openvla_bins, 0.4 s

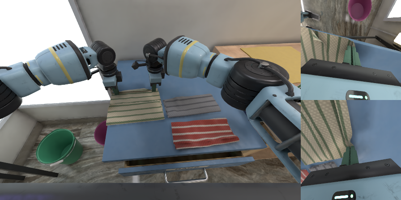R 17 -58 602, -1 62 79, -10 -78 61, 2. L -171 -41 589, 1 62 79, -11 -78 62, 2. Base. Head 0 52. Camera 572, 0 -62 -79

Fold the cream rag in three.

128 129 127 128 128 128 5 128 129 127 128 128 128 9 128 128 128 128 128
